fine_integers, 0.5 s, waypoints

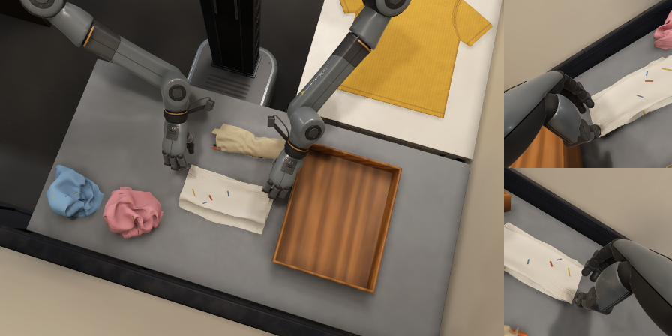R 539 92 100, 17 18 -97, 99 0 17, 30, tips 17 23 124, 26 70 125, 6 71 125, -15 70 121. L 534 345 98, 18 -17 -97, -98 -1 -18, 31, tips 17 -23 123, 26 -70 124, 6 -71 124, -15 -70 121. Base. Camera 721 349 1165, -19 -6 -98, -30 95 0
53904,9183,10046,-21850,-22176,-3862,3049,1706,2326,12366,2561,6993,12482,560,7058,12492,-1461,6972,12144,53378,34456,9795,-21924,22052,-3919,3081,1700,-2302,12315,2564,-7016,12444,560,-7052,12395,-1464,-7010,12126,0,0,0

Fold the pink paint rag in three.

54567,8114,10762,-21858,-22181,-3868,4865,1704,1302,12366,2666,7948,12484,560,7992,12494,-1566,8034,12145,53592,33999,10679,-22156,22383,-4110,4470,1700,-1602,12315,2664,-7716,12444,560,-7752,12395,-1565,-7810,12126,23,0,-1
